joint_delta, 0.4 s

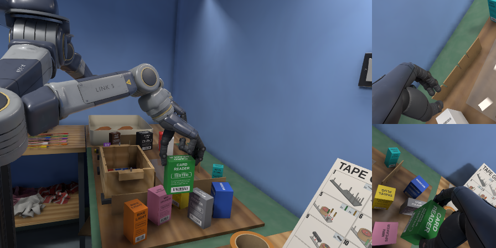R joints 93 64 -93 123 46 -70 34, 412 -317 220, 0 0 -100, 100 -7 0, 69, tips 15 6 124, 23 90 125, 6 90 125, -10 42 56, -22 42 51. L joints 49 61 -75 73 65 -58 -12, 610 239 167, 0 0 -100, -88 48 0, 15, tips 15 -32 124, 24 -62 126, 7 -62 125, -10 -40 66, -21 -39 60. Torso joints 670. Base. Camera 172 -905 462, 38 90 -22, 92 -38 8

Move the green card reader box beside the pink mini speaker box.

R608449343460409625453486t500513500i499495500m500494499r500500500l500500500 L499500500498500501499501t500500500i500500500m500500500r500500500l500500500
